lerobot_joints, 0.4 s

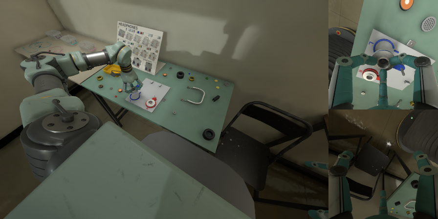R joints 95 81 -85 135 -123 119 103, 313 -367 196, 0 0 -100, 0 100 0, 142, tips 0 -82 147, 71 41 147, -71 41 147. L joints 57 78 -64 105 -130 103 53, 399 477 79, 0 0 -100, 51 86 0, 28, tips 0 23 132, 20 -12 132, -17 -10 132. Torso joints 362. Base. Head 33 55. Camera 84 40 585, 47 31 -82, 54 -84 0
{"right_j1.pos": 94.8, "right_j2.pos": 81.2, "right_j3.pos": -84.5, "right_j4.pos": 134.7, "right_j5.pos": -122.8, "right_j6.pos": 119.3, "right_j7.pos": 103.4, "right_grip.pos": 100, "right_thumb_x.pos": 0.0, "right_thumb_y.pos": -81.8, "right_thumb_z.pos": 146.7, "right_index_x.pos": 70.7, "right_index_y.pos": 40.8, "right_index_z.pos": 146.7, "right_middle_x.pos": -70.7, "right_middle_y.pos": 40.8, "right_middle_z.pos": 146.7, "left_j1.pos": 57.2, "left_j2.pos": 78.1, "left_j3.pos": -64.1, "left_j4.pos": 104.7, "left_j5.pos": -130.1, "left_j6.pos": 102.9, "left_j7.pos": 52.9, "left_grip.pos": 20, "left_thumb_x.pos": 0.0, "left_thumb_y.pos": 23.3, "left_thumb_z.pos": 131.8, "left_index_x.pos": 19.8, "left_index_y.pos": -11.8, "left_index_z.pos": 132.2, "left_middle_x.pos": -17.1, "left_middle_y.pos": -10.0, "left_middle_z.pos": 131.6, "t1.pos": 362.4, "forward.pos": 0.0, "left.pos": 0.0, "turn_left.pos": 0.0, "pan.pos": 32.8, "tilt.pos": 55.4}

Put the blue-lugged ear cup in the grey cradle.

{"right_j1.pos": 94.8, "right_j2.pos": 81.2, "right_j3.pos": -84.5, "right_j4.pos": 134.7, "right_j5.pos": -122.8, "right_j6.pos": 119.4, "right_j7.pos": 103.4, "right_grip.pos": 100, "right_thumb_x.pos": 0.0, "right_thumb_y.pos": -81.8, "right_thumb_z.pos": 146.7, "right_index_x.pos": 70.7, "right_index_y.pos": 40.8, "right_index_z.pos": 146.8, "right_middle_x.pos": -70.7, "right_middle_y.pos": 40.8, "right_middle_z.pos": 146.8, "left_j1.pos": 56.8, "left_j2.pos": 78.6, "left_j3.pos": -63.9, "left_j4.pos": 104.0, "left_j5.pos": -130.1, "left_j6.pos": 103.0, "left_j7.pos": 55.3, "left_grip.pos": 9, "left_thumb_x.pos": 0.0, "left_thumb_y.pos": 17.2, "left_thumb_z.pos": 128.0, "left_index_x.pos": 10.7, "left_index_y.pos": -5.9, "left_index_z.pos": 126.1, "left_middle_x.pos": -9.2, "left_middle_y.pos": -6.0, "left_middle_z.pos": 126.6, "t1.pos": 362.4, "forward.pos": 0.0, "left.pos": 0.0, "turn_left.pos": 0.0, "pan.pos": 32.8, "tilt.pos": 55.4}
